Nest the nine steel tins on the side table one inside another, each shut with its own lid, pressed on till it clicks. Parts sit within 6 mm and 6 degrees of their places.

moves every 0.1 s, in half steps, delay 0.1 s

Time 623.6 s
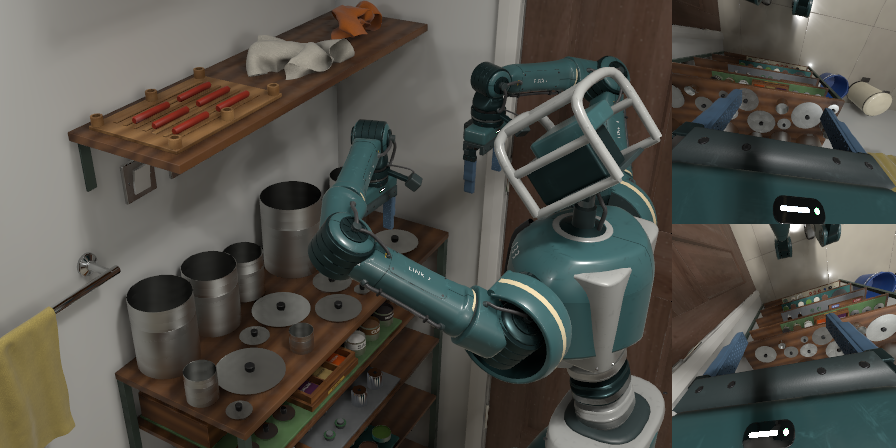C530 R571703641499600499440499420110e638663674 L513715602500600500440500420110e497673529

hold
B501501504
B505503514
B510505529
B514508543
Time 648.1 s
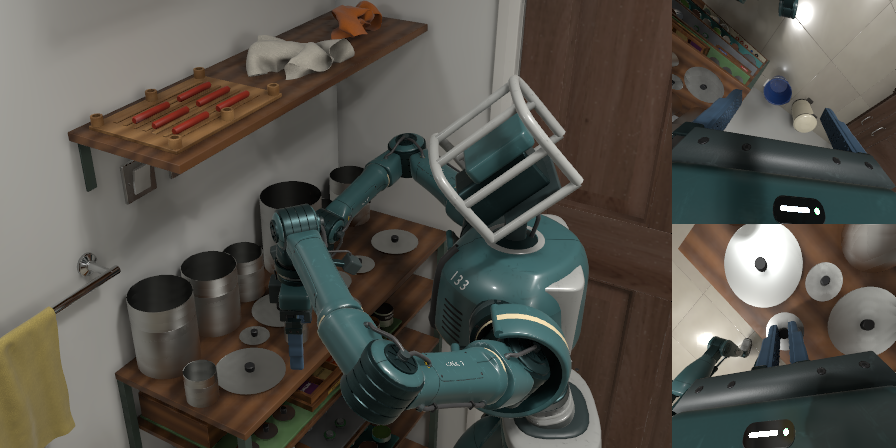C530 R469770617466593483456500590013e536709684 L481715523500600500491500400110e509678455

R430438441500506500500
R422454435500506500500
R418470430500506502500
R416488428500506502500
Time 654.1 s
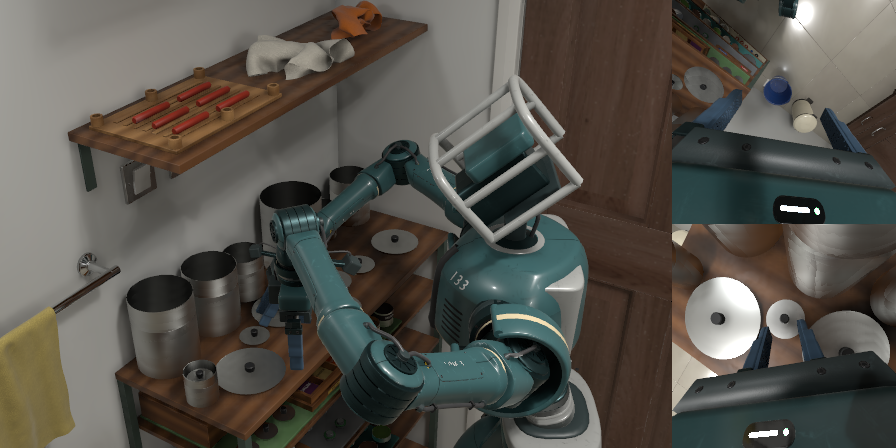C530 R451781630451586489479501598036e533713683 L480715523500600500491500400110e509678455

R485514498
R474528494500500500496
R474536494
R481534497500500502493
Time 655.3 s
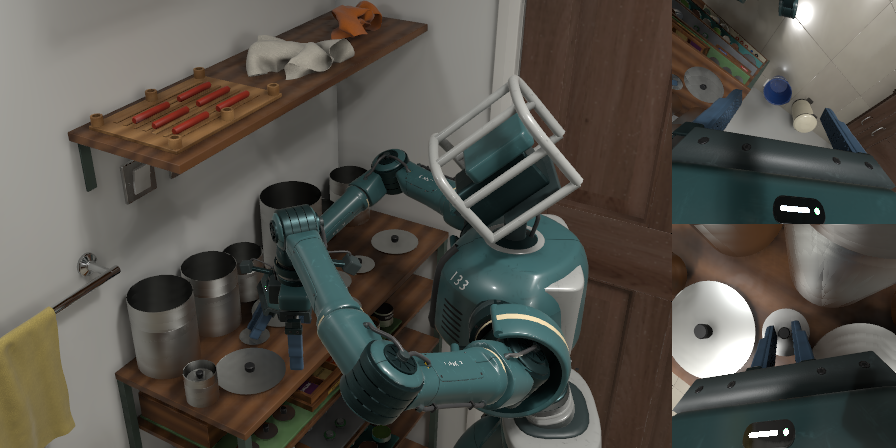C530 R445790629451586489479501598015e527717680 L480715523500600500491500400110e509678455

hold
hold
hold
R500488498
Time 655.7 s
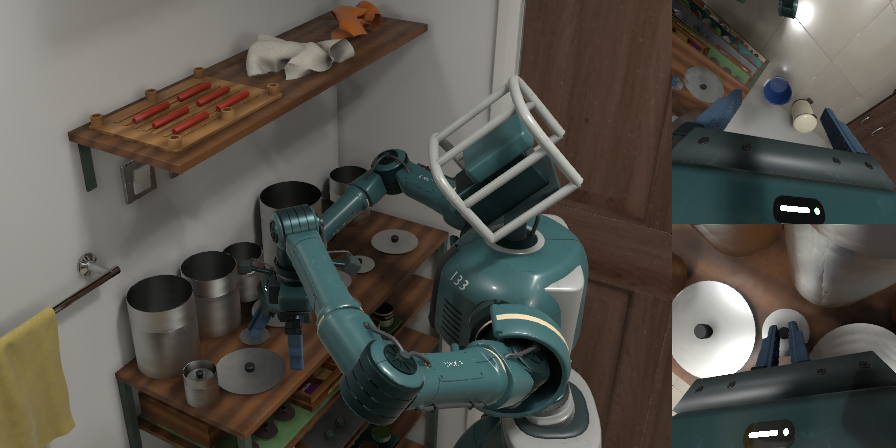C530 R445790629451586489479501598014e527717680 L480715523500600500491500400110e509678455

R497468495500498500500
R491444482500496500500e493472498
R482430461500494500500
R474426438500494500500
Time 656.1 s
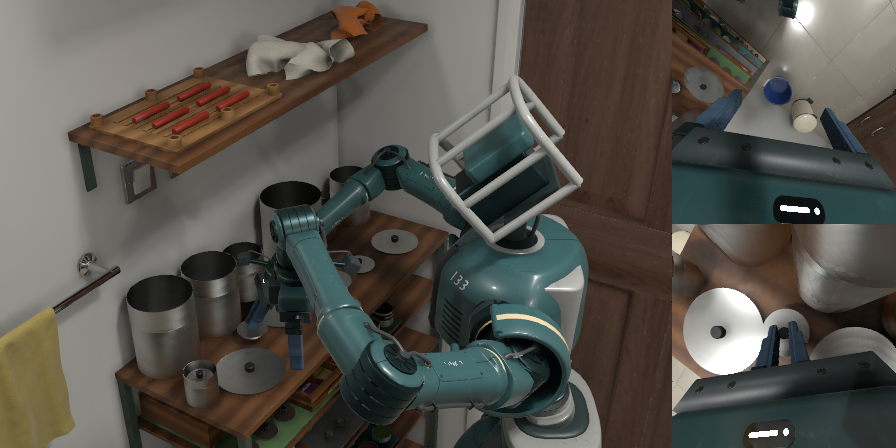C530 R444782626451586488477501597014e527715680 L480715523500600500491500400110e509678455

R467434428500494500500
R462450417500492500500
R459472409500492500500
R457488404500492500500e435490432
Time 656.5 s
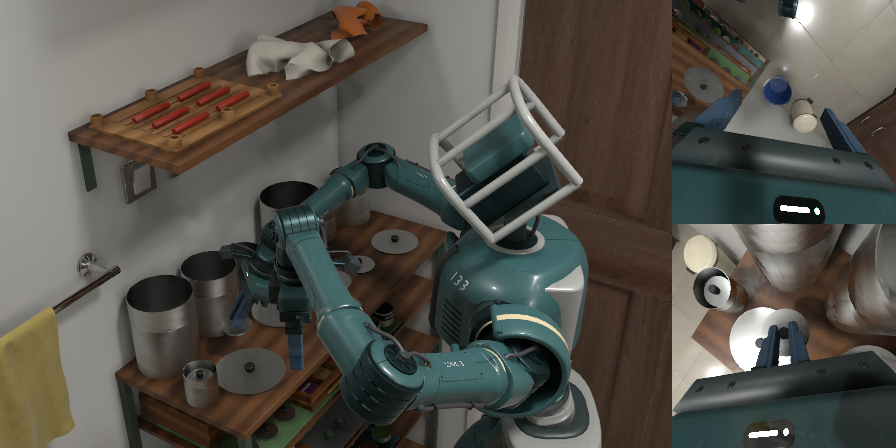C530 R437770611452586486472501596014e518710672 L480715523500600500491500400110e509678455

R458498407500492500500
R463500421500494502500
R474500438499496502500
R484500463499496502500
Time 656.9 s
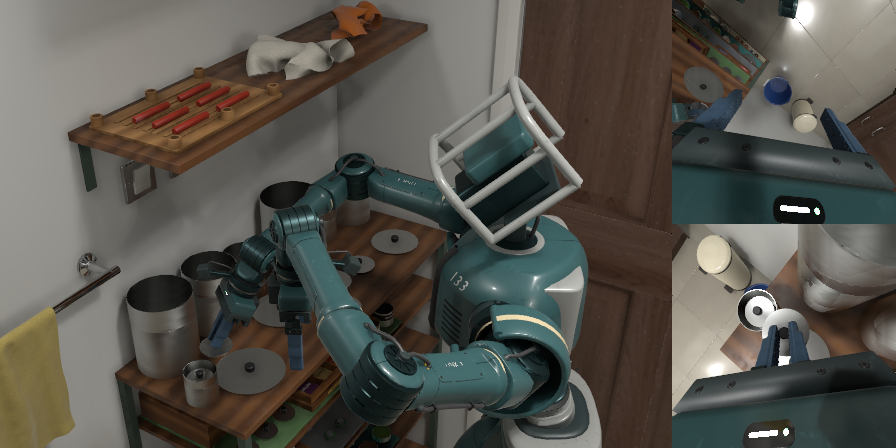C530 R429769591452586483467500595014e504709656 L480715523500600500491500400110e509678455

R492500485500498500500
hold
R500500500
hold
